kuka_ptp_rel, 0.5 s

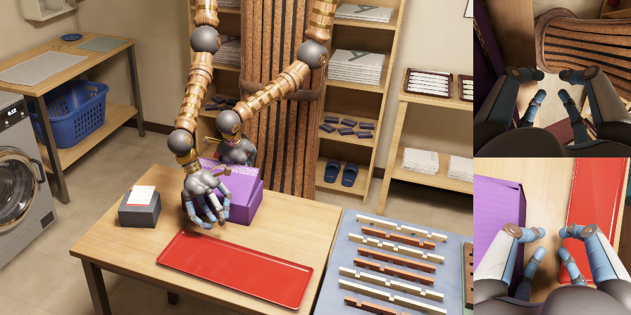R joints -22 24 15 42 26 -56 29, 682 40 56, 13 48 -87, 83 -53 -16, 45, tips 0 -32 179, 33 0 179, 0 33 179, -33 -1 179. L joints -42 6 15 70 11 -98 75, 383 -1 69, -43 -3 -90, -59 -75 31, 45, tips 0 32 179, 33 -2 179, 0 -32 178, -32 0 179. Torso joints 724. Base. Camera 1697 537 1026, -78 -32 -54, -38 92 0

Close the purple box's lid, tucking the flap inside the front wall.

R: PTP_REL {A1 0.33, A2 -0.69, A3 -0.80, A4 4.20, A5 -2.09, A6 -3.13, A7 1.00}
R: GRIP(50.7)
R: SET_thumb({thumb_x 0.0, thumb_y -4.2, thumb_z -0.2})
R: SET_index({index_x 2.1, index_y 0.3, index_z -0.4})
R: SET_middle({middle_x 0.0, middle_y 2.7, middle_z -0.1})
R: SET_ring({ring_x -3.3, ring_y 0.9, ring_z 0.2})
L: PTP_REL {A1 -0.85, A2 -2.11, A3 -0.61, A4 5.83, A5 0.52, A6 -2.50, A7 2.18}
L: GRIP(45.6)
L: SET_index({index_x -0.5, index_y 1.1, index_z 0.0})
